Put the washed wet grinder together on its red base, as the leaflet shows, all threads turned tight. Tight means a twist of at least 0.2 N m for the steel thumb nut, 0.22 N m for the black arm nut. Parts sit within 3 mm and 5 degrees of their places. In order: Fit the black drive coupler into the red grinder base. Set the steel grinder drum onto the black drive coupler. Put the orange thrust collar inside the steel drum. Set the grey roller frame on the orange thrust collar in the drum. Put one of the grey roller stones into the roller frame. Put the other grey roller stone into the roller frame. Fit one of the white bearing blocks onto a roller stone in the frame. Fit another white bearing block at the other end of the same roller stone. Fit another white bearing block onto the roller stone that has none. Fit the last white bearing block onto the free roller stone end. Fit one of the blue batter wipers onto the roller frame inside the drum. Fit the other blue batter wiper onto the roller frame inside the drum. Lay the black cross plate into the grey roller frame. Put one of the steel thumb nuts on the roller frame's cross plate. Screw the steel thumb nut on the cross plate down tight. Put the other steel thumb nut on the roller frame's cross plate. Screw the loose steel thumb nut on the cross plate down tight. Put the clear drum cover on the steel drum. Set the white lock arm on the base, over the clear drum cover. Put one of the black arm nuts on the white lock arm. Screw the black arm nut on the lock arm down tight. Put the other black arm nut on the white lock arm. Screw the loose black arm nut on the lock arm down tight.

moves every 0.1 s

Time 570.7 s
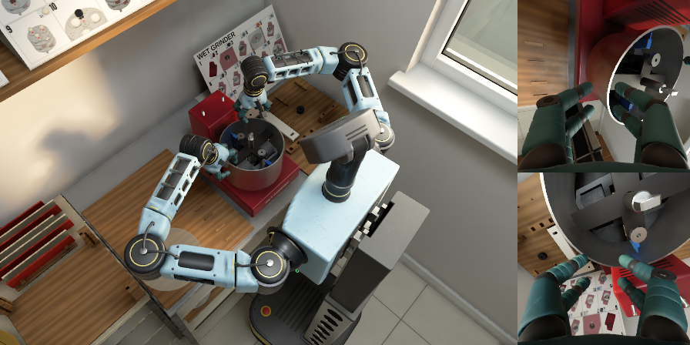C558 R493762473495599512411501455041t519471631i519529631m481529631r481471631e569720485 L470767421527590534547457577028t519522631i519478631m481478631r481522631e435722329

R545503552495483495500t500496500i500505500m500505500r500495500 L455498445480464496500t500503500i500497500m500496500r500504500
R543516550495484495500 L453510443480462497500i500497500
R541532546495486496500 L455522443481462499500t500503500i500497500m500497500
R534550538496489497500r500499500 L457534446483463500500
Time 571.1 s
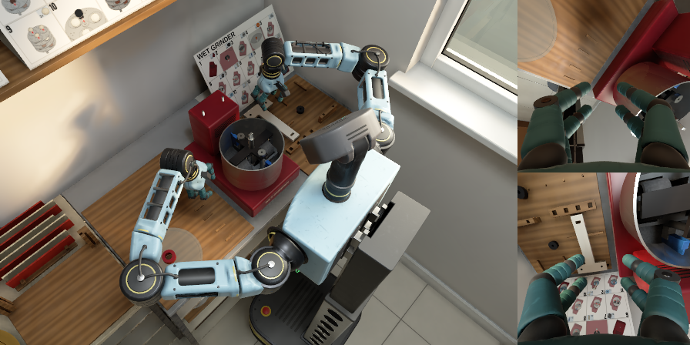C558 R508767490498600505421502439049t519467631i519533631m481533631r481467631e585723486 L455769403519595524508475596035t519525631i519475631m481474631r481526631e436721314

R526562529497491498500 L460544449484465501500t500502500i500498500m500498500r500502500
R520569522498493499500 L461550451485466502500
R517572519499494499500 L461553451486466503500t500502500i500498500m500498500r500502500
R515570517499494499500e504515499 L462554452488466504500t500501500m500499500e509510476
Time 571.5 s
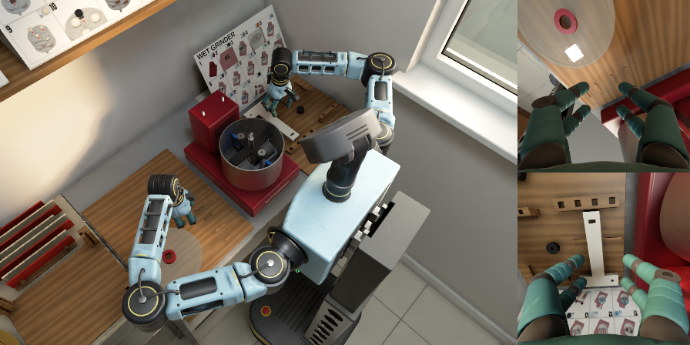C558 R515789499500600501427500431050t519467631i519533631m481533631r481467631e591730485 L441785386511599513468491594039t519528631i519473631m481473631r481527631e439726302

R514566514499495499500e498512500 L463553452489467505500t500501500i500498500m500498500r500502500
R511554510e496512500 L465551454490468505500t500501500m500499500
R507542505e496510500 L468548458491471505500
R503525501 L477543470493479504500
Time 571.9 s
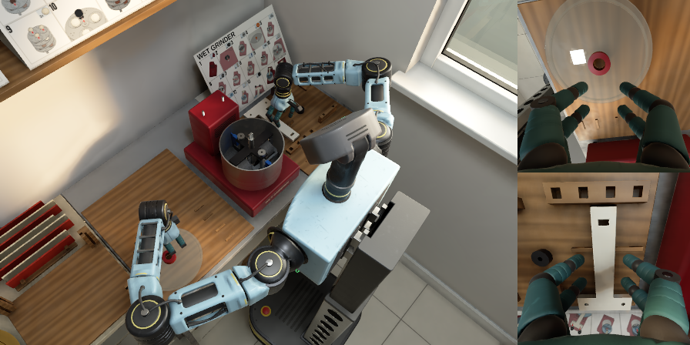C558 R519809503501600499430500428050t519467631i519533631m481533631r481467631e590734485 L428802371503600504436499577041t519529631i519471631m481471631r481529631e441729296

L487537482496488503500
L495524492498495502500
L499512496
hold
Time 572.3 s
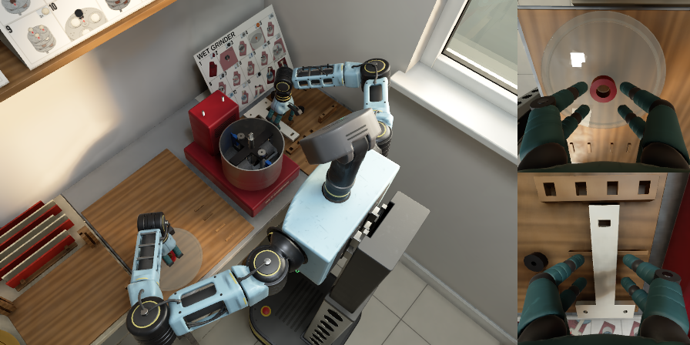C558 R519812503501600500430500428050t519467631i519533631m481533631r481467631e590734485 L425812366501600500428500569042t519529631i519471631m481471631r481529631e441731296

hold
hold
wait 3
R500500500
hold
